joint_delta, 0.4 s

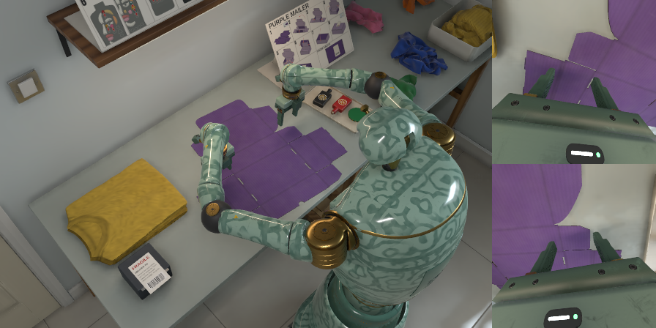R joints 92 27 -84 69 118 -106 75, 614 -181 71, -1 5 -100, -1 -100 -5, 70. L joints 87 29 -76 76 115 -112 81, 594 178 69, -1 -5 -100, 0 -100 5, 70. Torso joints 253. Base. Camera -183 775 1422, 44 -41 -80, -68 -73 0

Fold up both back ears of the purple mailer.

R499500500499499501499500 L504472508436490502462500 B500500500
